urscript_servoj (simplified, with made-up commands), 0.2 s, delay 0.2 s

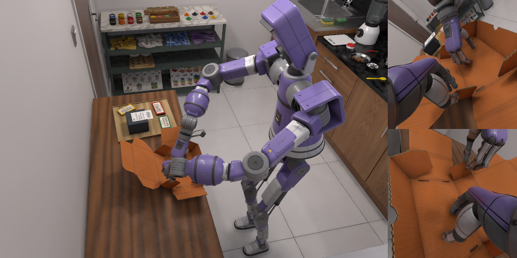R joints 77 27 -99 79 62 -35 18, 494 -27 859, -5 -5 -100, 69 72 -7, 47, tips 15 15 125, 21 77 125, 4 78 125, -12 80 121. L joints 73 27 -71 54 100 -58 -76, 570 113 927, 17 1 -99, -7 100 0, 10, tips 16 -36 122, 23 -61 124, 6 -61 123, -10 -41 65. Torso joints 527. Base. Camera 668 978 2030, -17 -72 -67, -98 20 2
right: servoj([1.3424, 0.4745, -1.7365, 1.3833, 1.0795, -0.6110, 0.3087])
right: rq_move(129)
right: set_thumb([0.015, 0.015, 0.125])
right: set_index([0.021, 0.077, 0.125])
right: set_middle([0.004, 0.078, 0.125])
right: set_ring([-0.012, 0.080, 0.121])
left: servoj([1.2799, 0.4756, -1.2374, 0.9487, 1.7500, -1.0125, -1.3319])
left: rq_move(229)
left: set_thumb([0.016, -0.036, 0.122])
left: set_index([0.023, -0.061, 0.124])
left: set_middle([0.006, -0.061, 0.123])
left: set_ring([-0.010, -0.041, 0.065])
set_torso([0.527])
set_base([0.000, 0.000, 0.0000])

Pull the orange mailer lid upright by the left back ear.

right: servoj([1.3372, 0.4630, -1.7443, 1.3618, 1.0870, -0.6097, 0.2887])
right: rq_move(117)
right: set_index([0.022, 0.082, 0.126])
right: set_middle([0.005, 0.082, 0.126])
right: set_ring([-0.012, 0.080, 0.122])
left: servoj([1.2738, 0.4585, -1.2519, 0.9083, 1.7687, -0.9933, -1.3695])
left: rq_move(203)
left: set_thumb([0.015, -0.029, 0.124])
left: set_index([0.024, -0.064, 0.126])
left: set_middle([0.006, -0.065, 0.125])
left: set_ring([-0.010, -0.040, 0.067])
set_torso([0.526])
set_base([0.000, 0.000, -0.0004])
